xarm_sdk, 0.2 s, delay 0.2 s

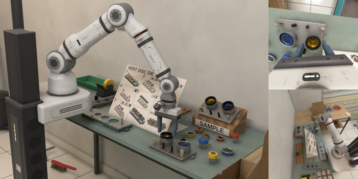R 279 -515 73, 0 0 -100, -22 97 0, 65. Base. Camera -839 -1476 740, 65 69 -30, 73 -68 2
arm.set_servo_cartesian([279.0, -515.3, 72.6, 179.9, 0.0, -167.1])
arm.set_gripper_position(504)
base.move(0.0, 0.0, 0.0)

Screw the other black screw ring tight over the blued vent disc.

arm.set_servo_cartesian([302.3, -492.2, 135.9, 179.9, 0.0, -152.9])
arm.set_gripper_position(542)
base.move(0.1, 0.0, 0.0)
